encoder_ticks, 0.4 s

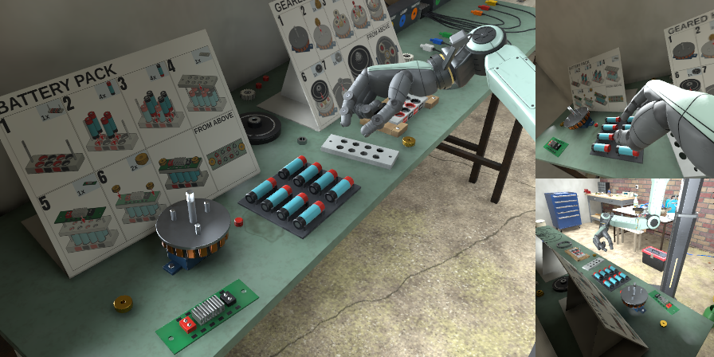R joints -23 -3 103 63 -86 -9, 315 356 144, -68 48 -56, 57 82 1, 12, tips 19 34 149, 21 78 150, 8 52 89, -13 48 80. Torso joints 745. Base. Camera -537 393 642, 79 12 -60, 14 -99 -1
1787,2012,3224,2759,1073,1949,12,19,34,149,21,78,150,8,52,89,-13,48,80,745,0,0,2048

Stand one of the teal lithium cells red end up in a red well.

1636,1941,3255,2677,1232,1920,12,19,34,149,21,78,150,8,52,89,-13,48,80,745,0,0,2048
